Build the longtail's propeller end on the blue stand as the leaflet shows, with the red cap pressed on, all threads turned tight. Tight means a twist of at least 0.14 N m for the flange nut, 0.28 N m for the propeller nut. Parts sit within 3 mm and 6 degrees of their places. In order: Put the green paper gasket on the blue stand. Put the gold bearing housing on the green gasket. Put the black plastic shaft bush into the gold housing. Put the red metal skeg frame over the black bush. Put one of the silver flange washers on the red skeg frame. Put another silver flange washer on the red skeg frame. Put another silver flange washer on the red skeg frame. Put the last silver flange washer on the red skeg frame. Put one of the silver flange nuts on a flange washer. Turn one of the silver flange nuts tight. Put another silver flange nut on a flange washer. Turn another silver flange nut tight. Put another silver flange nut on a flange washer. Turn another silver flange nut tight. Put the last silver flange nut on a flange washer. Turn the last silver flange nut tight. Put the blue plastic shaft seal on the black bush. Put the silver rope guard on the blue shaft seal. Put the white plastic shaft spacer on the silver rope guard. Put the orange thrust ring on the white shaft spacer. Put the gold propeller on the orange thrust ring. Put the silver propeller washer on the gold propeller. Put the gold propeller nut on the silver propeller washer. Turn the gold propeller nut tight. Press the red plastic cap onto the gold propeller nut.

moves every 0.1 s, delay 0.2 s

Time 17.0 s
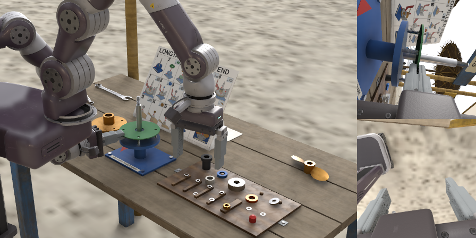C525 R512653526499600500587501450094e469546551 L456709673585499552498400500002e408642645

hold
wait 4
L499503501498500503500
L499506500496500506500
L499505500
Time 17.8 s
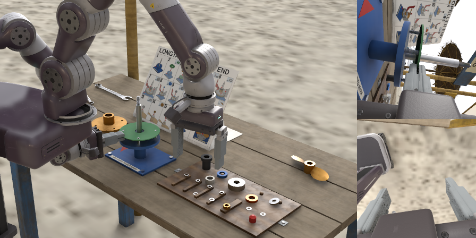C525 R512653526499600500587501450094e469546551 L456709674585501552500400501002e408641645

L499502500499500502500
hold
hold
L499499500500500499510
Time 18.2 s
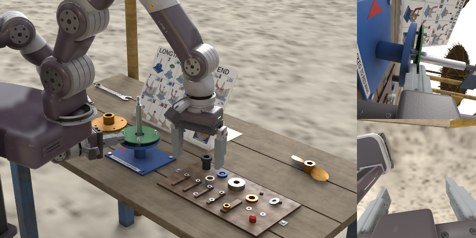C525 R512653526499600500587501450094e469546551 L456711674585506552505400504002e409639645

hold
L499499500500500500500
hold
hold
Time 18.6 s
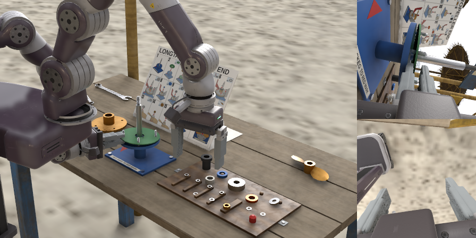C525 R512653526499600500587501450094e469546551 L456711674585506552504400504012e409639645

hold
L495499498
L492499496
L491499495
L492499495
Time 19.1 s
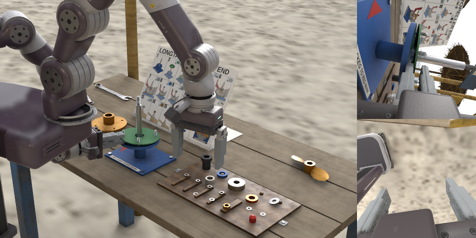C525 R512653526499600500587501450094e469546551 L455711673585506552505400504012e408639645

L494500497
hold
hold
hold
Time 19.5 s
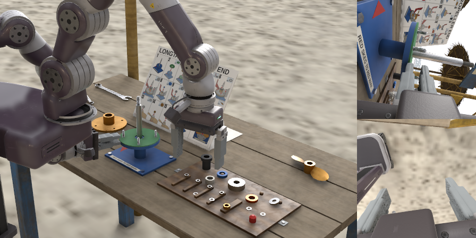C525 R512653526499600500587501450094e469546551 L453711671585506552505400504012e408640644

L489496500498499500500
L479494499497498501500
Re501501500 L483496499498498501500e493492499
Re500501499 L493498500e490496494
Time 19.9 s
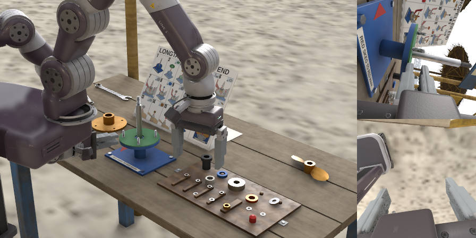C525 R512653526499600500587501450094e469546551 L447710671584509553506400507012e407638645

Le488497493
Re502499499 L498499503498499501540e488494495
Re501501499 L490498517489494504540e491478507
L481496532480489508539
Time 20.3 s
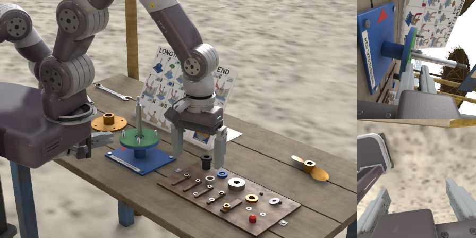C525 R512653526499600500587501450094e470546550 L446710672583511555507401510042e402636643

L476495540476486509500
L476496541474484509500
L479498542474483508500
L483501542475483507500
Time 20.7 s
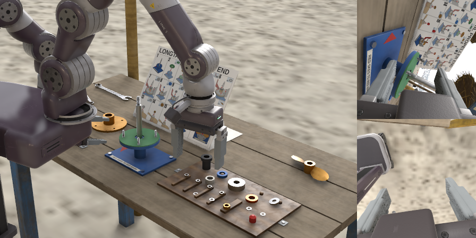C525 R512653526499600500587501450094e469546550 L438708687570537561513410541066e399618653

L488503543475483507500
L491504544475483507500
L493504544475482508500
L494505543475482508500
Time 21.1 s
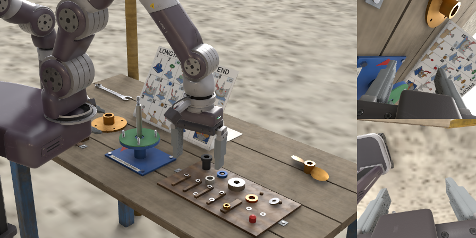C525 R512653526499600500587501450094e470546550 L433709705551565556507432573066e395604664

L496506542476481508500
L496507542477481508500
L499506538481483502500
L501504533485485496500
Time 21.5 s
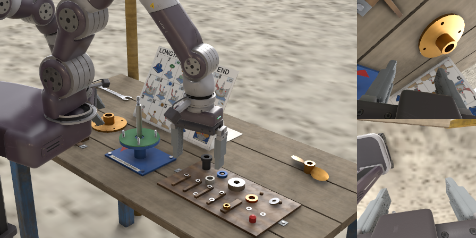C525 R512653526499600500587501450094e469546550 L432712724529587540490461592066e394602673

L502504534488486490500
L505505538490486482500
L508504540493487477500
L509503537494490478500
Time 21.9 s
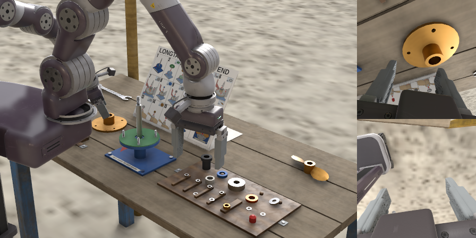C525 R512653526499600500587501450094e469546550 L435714741537589528463487592066e388615679

L506502527495494483500
L502501512498497491500
hold
L499499499
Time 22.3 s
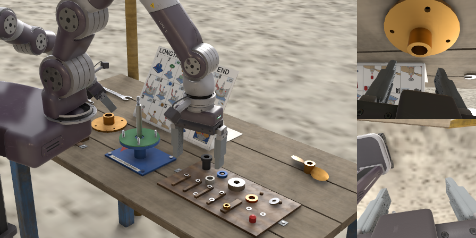C525 R512653527499600500587501450094e470546550 L438715751552581526454500589066e382630683

hold
L499505499
L499515499500500499500
L499522498
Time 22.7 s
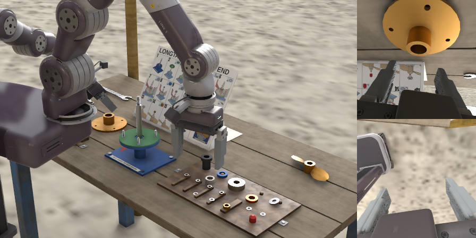C525 R512653526499600500587501450094e470546550 L438716751552581527454500589066e382631683

L499522498
L499519499
Re500501500 L499518499e500519500
L499515499e500515501
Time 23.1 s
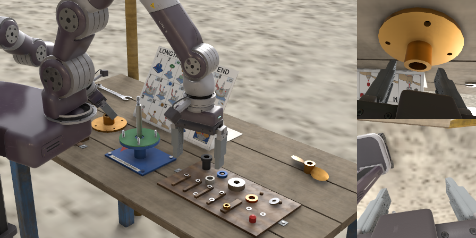C525 R512653526499600500587501450094e470546550 L438725750552581526454500589066e382641682

Re497502502 L499508499e500508501
Le500502500
hold
hold
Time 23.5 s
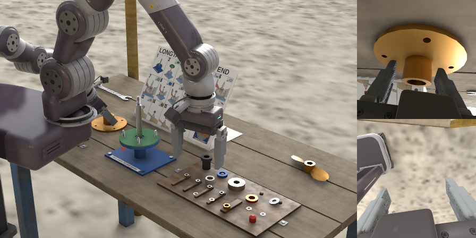C525 R512653526499600500587501450094e469547551 L438729750552581527454500589066e382644683

hold
L499499500500500500460
L499499500500500500460
L499499500500500499460
L499499499500500499490
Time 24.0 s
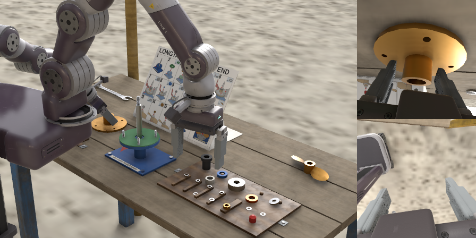C525 R512653526499600500587501450094e469547551 L438729750552581527454500589046e382644683

L499499499500500500490
L499499499500500500490
hold
hold
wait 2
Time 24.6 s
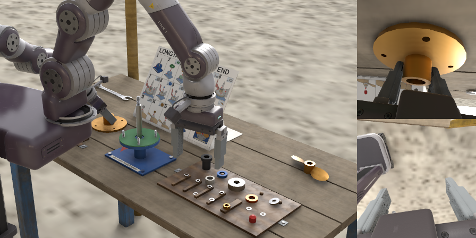C525 R512653526499600500587501450094e469547551 L438729750553581526454501589044e382644682

L499487499
L501473496500501500500
L508454487501504499500
L513442474501506499500
L516439467501508499500
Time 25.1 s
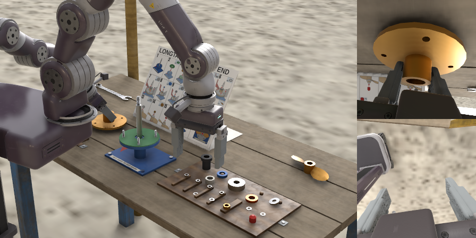C525 R512652527499600500587501450094e469547551 L440719746553581524458501591044e383633682

L518441466501509499500
L518445467500509499500
L519445468500509499500
L519445467501509499500
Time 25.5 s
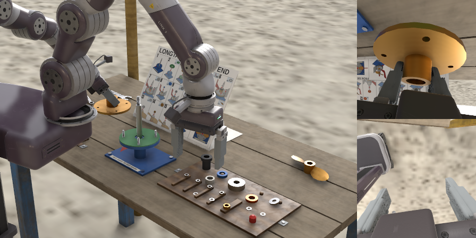C525 R512653526499600500587501450094e469547551 L446699732555581519467500594044e385609675

L518446465501509499500
L519448463500508499500
L521450460500508499500
L523455457501509499500
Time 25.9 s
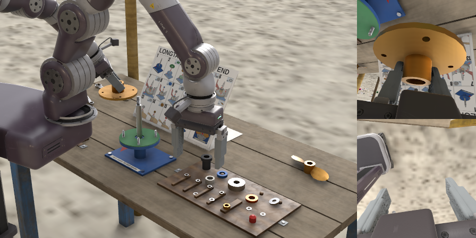C525 R512653527499600500587501450094e469547551 L453679717557581512479500598044e387591666

L524461454501509499500
L526471450500509499500
L526481448500509499500
L523493452500508499500
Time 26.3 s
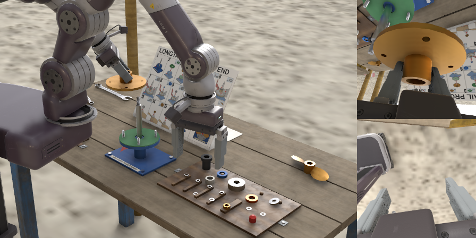C525 R512653526499600500587501450094e469547551 L464666697558581505491500600044e390579655

L519500461500506499500
L510499477
L502495493501501499500
hold
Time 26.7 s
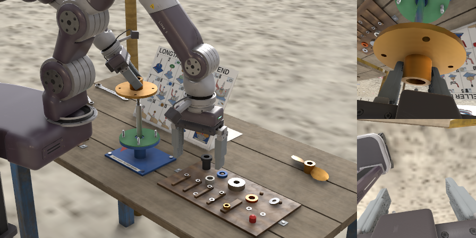C525 R513653526499600500587501450094e469547551 L472667681558582500500500600044e393578648

hold
L499494500500500499500
hold
L499499498500500499500
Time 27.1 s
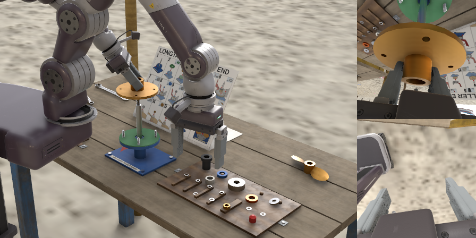C525 R512653527499600500587501450094e469547551 L472666681558581500500500600044e393578648

L499505498499500498500
L499514498
L499523499
L497531498
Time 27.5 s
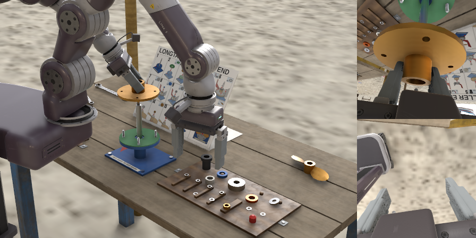C525 R512653526499600500587501450094e469547551 L473670681560580499500501600044e394581649

L497535498
L497537499
L496538499
L496534499
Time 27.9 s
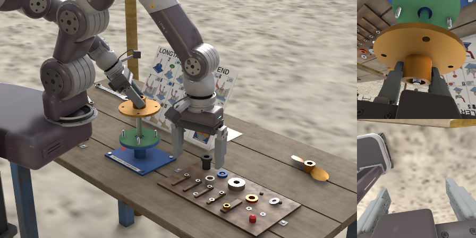C525 R513653526499600500587501450094e469547551 L473687680560580499500501600044e397594651

L496526499
L496516499
L497505499
hold
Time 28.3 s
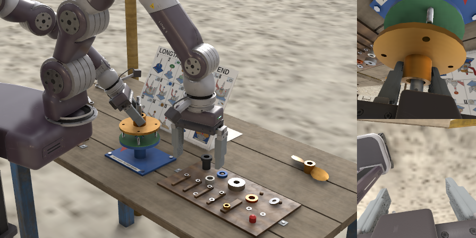C525 R513653527499600500587501450094e469547551 L473701680560580499500501600044e398604652

hold
hold
L498497501
L497500502500500500500
L497502502
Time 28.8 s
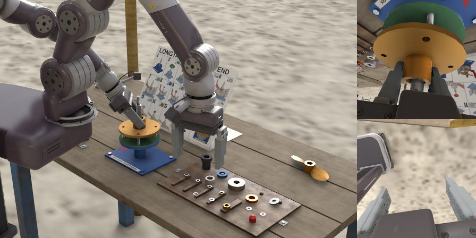C525 R512653526499600500587501450094e469547551 L473700680560580499500501600044e398605652

L498503501
L498501499
L497500499
hold
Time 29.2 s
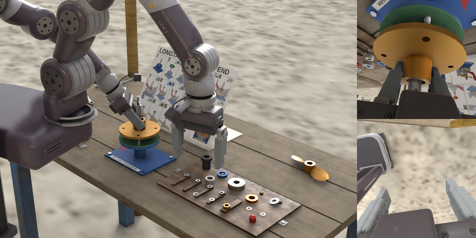C525 R512653526499600500587501450094e469547551 L473703681559581499500501600044e399607653

R498499499
hold
hold
hold
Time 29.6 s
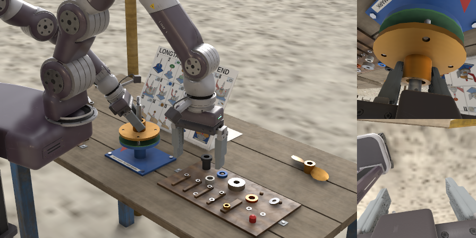C525 R513653526499600500587501450094e469547551 L472703681559581499500501600044e399607652

L498495499
hold
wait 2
L498502499
L498508499
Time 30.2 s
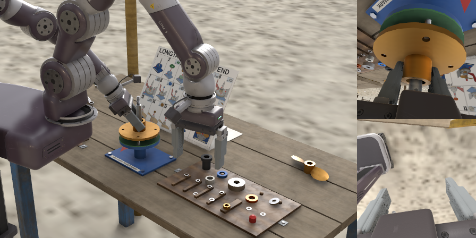C525 R512653526499600500587501450094e469547551 L472703681559580499500501600044e399607652

L498508499
L498504500
L498501499
L498500499
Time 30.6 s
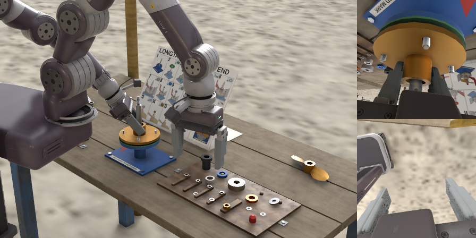C525 R513653527499600500587501450094e469547551 L473708681559581499500501600044e399611653

hold
L498498499
hold
hold
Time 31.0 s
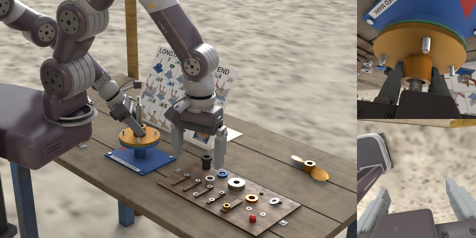C525 R512653526499600500587501450094e469547551 L473708681559580499500501600044e399612653

L498496500
L497494500
L498496500
L499498500
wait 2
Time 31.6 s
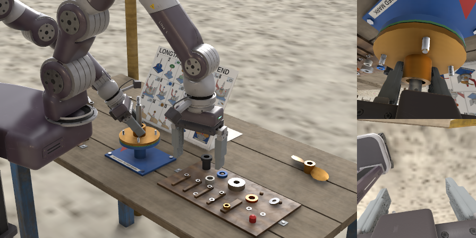C525 R513653526499600500587501450094e469547551 L473708681559580500500501600044e399612653

hold
L497496499
L497494499
L498496500
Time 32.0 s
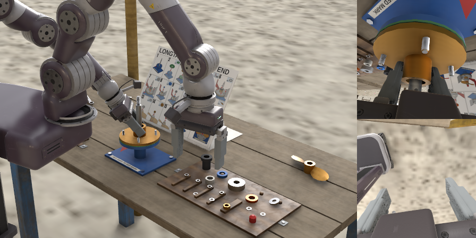C525 R512653526499600500587501450094e469547551 L472708681560580499500501600044e399612653

L499498500
hold
hold
hold
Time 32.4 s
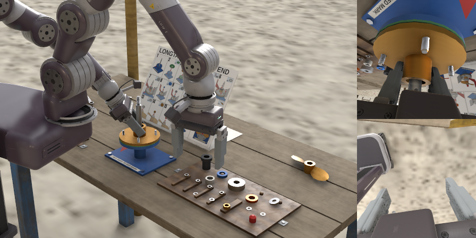C525 R512653526499600500587501450094e469547551 L473708681560580499500501600044e399612653

hold
L499501499501500500516
hold
hold
L498500500500500500500
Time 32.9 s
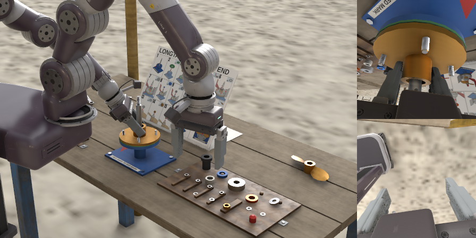C525 R512653526499600500587501450094e469547551 L473709681560580500500500600060e399612653

L498499500
hold
hold
hold
hold
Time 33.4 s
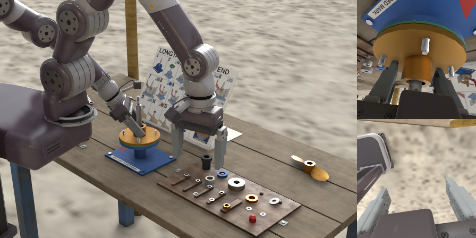C525 R512653526499600500587501450094e469547551 L472709681560580500500500600060e399612653

L499500500
hold
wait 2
R499507517501492502462 L492489500
R500515534502483503500 L484479500
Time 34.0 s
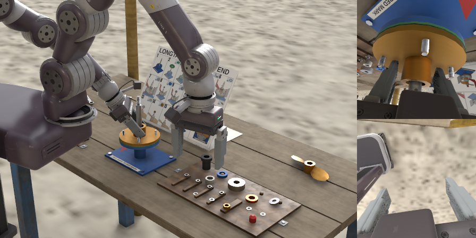C525 R512653526499600500587501450094e469547551 L473709681560580500500500600060e399612653

R501522547503476504500 L476471502500500501500
R501525554503472505500 L470468504499500503500
R501526558503471505500 L461468508496500511500
R502526558503471505500 L453469512493501520500
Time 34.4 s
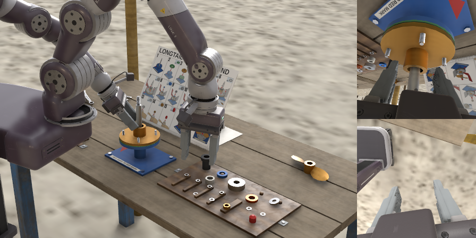C525 R513661544492600502598508480056e476550557 L464698682558581500500500600060e393601652

R502527558503471504500 L448468516492501524500e497453518
R502527558503470503500 L446469517492501523500
R502526557502470502500 L445469519494501520500
R502526557502471501500 L445469518496502518500
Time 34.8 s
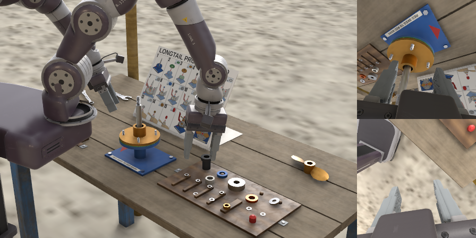C525 R515673569485599500596515523056e487556569 L443685688533594491499510599060e390581658

R503526557503471498500 L446467519499502515500
R505527556504471494500 L447467519501502512500
R506526556504471489500 L447467520504502510500
R507525554503472485500 L449468520507501509500
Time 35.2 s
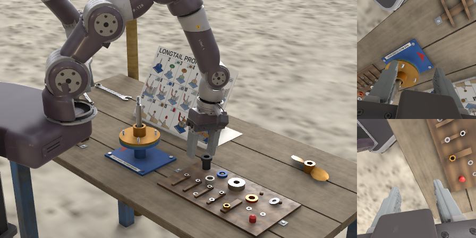C525 R517685592488599496578512561056e493565586 L421672696513598488499512599060e382571660

R507523550502474483500 L456472517508501508500
R508521548503476482500 L463477515507501507500
R507518546503478482500 L477485509
R506516543502479483500 L490493503502500502500
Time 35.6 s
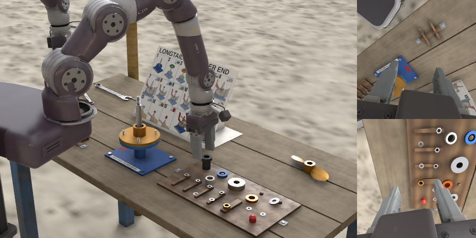C525 R521695614511599498550496586056e491573602 L403660704502600498500502600060e374562656

R506516541500480483500 L497498501
R507518545499478481500
R507519551497476479500
R507520554496475479500e475549517 Le501500501
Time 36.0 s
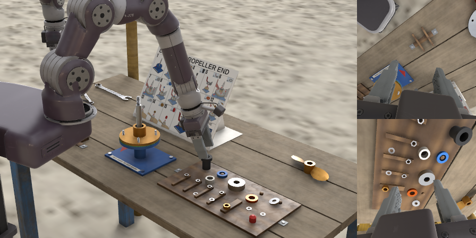C525 R524705635538592506514488598056e478588608 L401659705501600500500500600060e373561656

R507521555494476482500
R506520550494478486500
R504515539495482490500
R501507521497490494500
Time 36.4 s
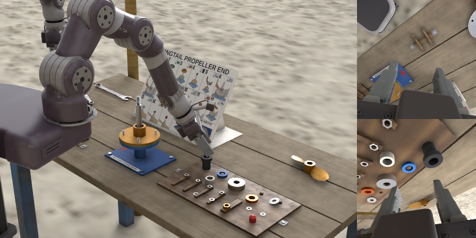C525 R527714656555583513480498598056e471607617 L401659705501600500500500600060e373561656

hold
hold
hold
hold
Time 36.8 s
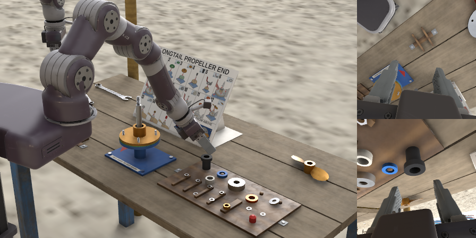C525 R527715660557581515474501597056e470611619 L401659705501600500500500600060e373561656

hold
R500499499
L500499499
R500498499
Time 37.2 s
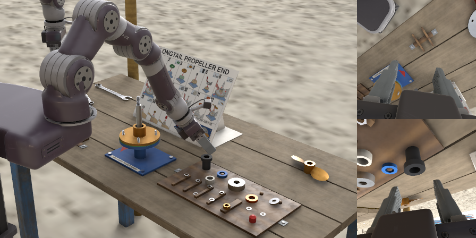C525 R527715660557581515474500597056e470611619 L401659705501600500500500600060e373561656

hold
hold
R499509500
R499518501
R499520501
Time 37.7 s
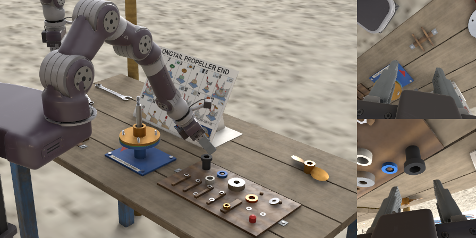C525 R527716660557581515474500597056e470612619 L401659705501600500500500600060e373561656

R499516500501500500500
R499508499
hold
R499499499
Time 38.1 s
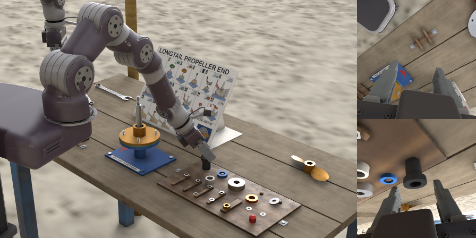C525 R527723660557581515474500597056e471619620 L401659705501600500500500600060e373561656

hold
R499499499500500500460
R499499499500500500460
R499499499500500500460
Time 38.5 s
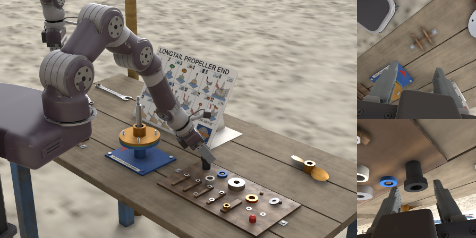C525 R527723660557581515474500597041e471619620 L401659705501600500500500600060e373561656

hold
hold
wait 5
R498487499
R495473500
